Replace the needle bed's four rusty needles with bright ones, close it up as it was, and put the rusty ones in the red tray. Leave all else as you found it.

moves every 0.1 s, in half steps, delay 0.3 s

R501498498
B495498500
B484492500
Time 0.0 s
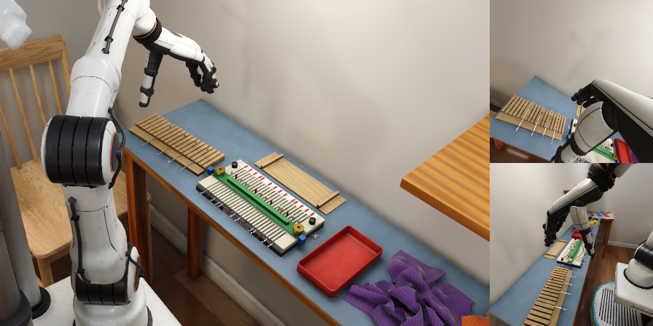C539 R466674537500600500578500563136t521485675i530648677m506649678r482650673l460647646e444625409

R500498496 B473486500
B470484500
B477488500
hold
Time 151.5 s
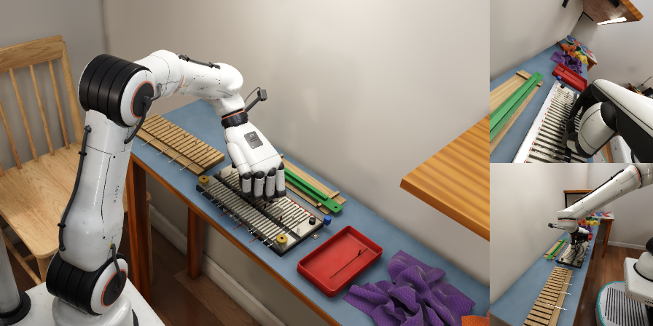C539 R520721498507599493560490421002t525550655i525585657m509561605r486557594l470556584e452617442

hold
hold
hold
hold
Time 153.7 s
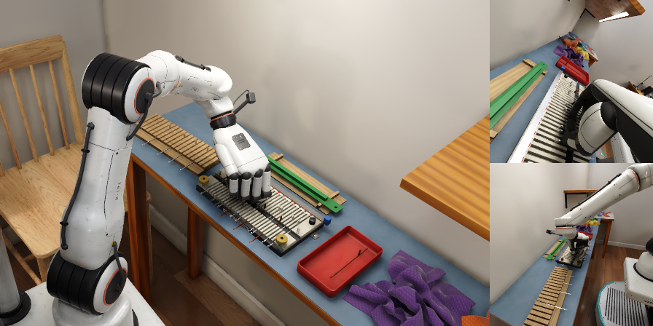C539 R517726501505600493560491421000t525554654i526580657m509561605r486557594l470556584e452618444

Rt500499500i500499500
Rt500502498i500498498m500501499r500500499l500500499
Rt501504497i501495497m500500496r500500496l500500496
Rt501506497i501494497m500500495l501500496
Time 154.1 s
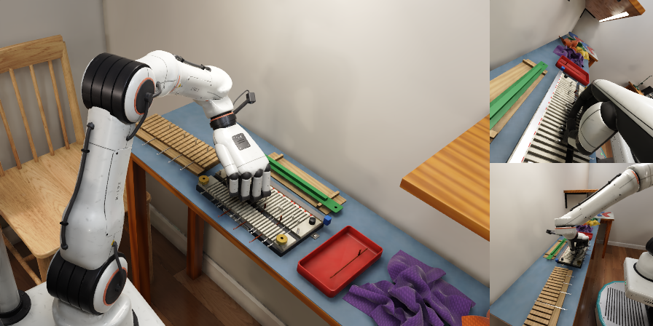C539 R517726501505600493560491421000t524556655i526576657m509561605r486557594l470556584e452618444

Rm500500495r500500496l501501496
Rt501506498m500500495r500500496l501501496
R499498497m500500496r500501496
Rm500500496r500501496l500501497
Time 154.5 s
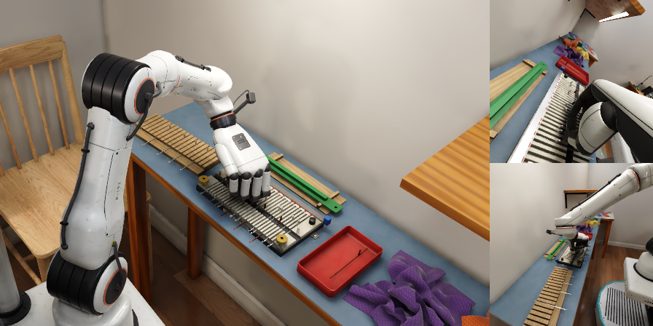C539 R517726501505600493560491421000t525556654i527575656m509562600r486557590l470556580e452618444

Ri501495497m500500496r500501496l500501497
hold
Rm500500496r500501496l500501497
hold
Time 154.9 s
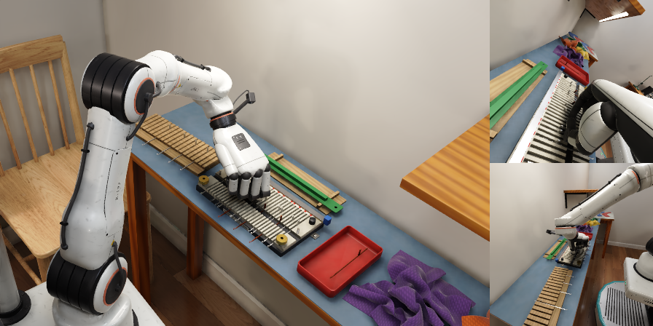C539 R516726501505600493560491421000t525557654i527575656m509562595r486558584l470558576e452618444

Rm500501497r499501497l500501498
R501494498
R501486498m500502498r499502499l500501499
R499472497
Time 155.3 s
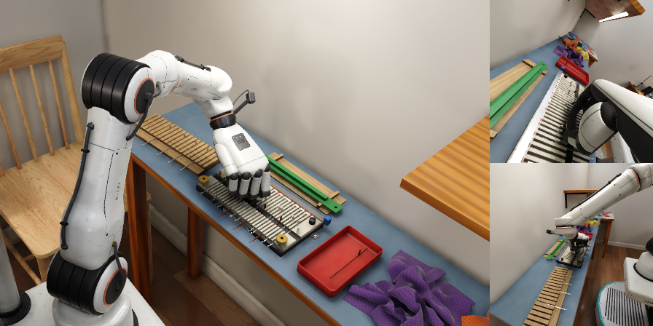C539 R516726501505600493560491421000t525557654i527575656m509562591r486559581l469559573e452618444

R499462497
R501458498
R501464498
R501476498
